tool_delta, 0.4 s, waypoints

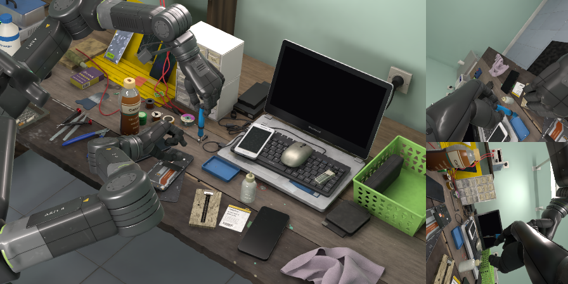R -2 1096 1309, 79 60 15, 19 -47 86, 12, tips 15 28 125, 15 66 125, 6 44 74, -10 41 66, -22 39 60. L 46 1006 1351, 10 99 14, -70 -3 71, 3, tips 15 -34 124, 16 -58 126, 7 -45 62, -10 -43 56, -22 -42 51. Camera 1264, 4 63 77, 100 -7 0

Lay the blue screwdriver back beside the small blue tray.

R487496474489477473499t500500500i500500500m500500500r500500500l500500500 L518491488499498511497t501486495i502514495m500501501r500500500l501501501
